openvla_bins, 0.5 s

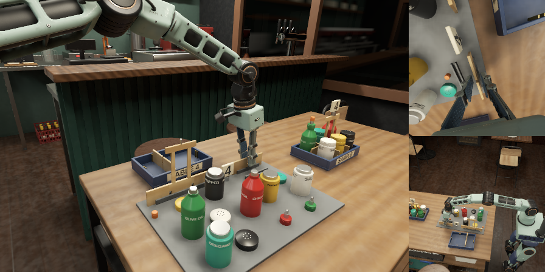R 141 70 814, 13 87 48, -57 -32 75, 24. Base. Camera 416, 2 -93 -37

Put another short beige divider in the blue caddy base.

128 128 128 128 128 128 0 128 128 128
